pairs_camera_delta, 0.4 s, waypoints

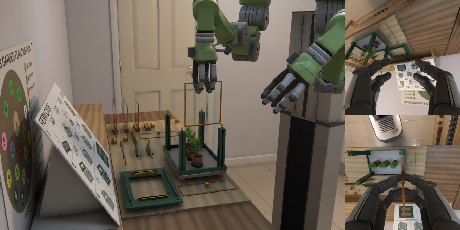R 101 -84 1097, 0 96 28, 24 27 -93, 0, tips 18 -5 145, 18 7 146, -18 7 146, -18 -5 146. L 266 -36 912, -63 71 32, -19 26 -95, 52, tips 18 34 147, 18 -33 146, -18 -33 146, -18 34 146. Base. Camera 550, -1 -96 -27

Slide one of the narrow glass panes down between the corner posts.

R: position x=-1 y=+9 z=+3 rotation rx=-0.7 ry=+0.1 rz=+0.0 thumb thumb_x=+0 thumb_y=+26 thumb_z=-18 index index_x=+0 index_y=-41 index_z=-31 middle middle_x=+0 middle_y=-42 middle_z=-32 ring ring_x=+0 ring_y=+41 ring_z=-33 | L: position x=+0 y=-1 z=+1 rotation rx=+0.0 ry=+0.1 rz=+0.0 grip=+1 thumb thumb_x=+0 thumb_y=-1 thumb_z=-1 index index_x=+0 index_y=+0 index_z=+0 middle middle_x=+0 middle_y=+0 middle_z=+0 ring ring_x=+0 ring_y=+0 ring_z=+0 | base forward=+0 left=+0 turn_left=+0.0
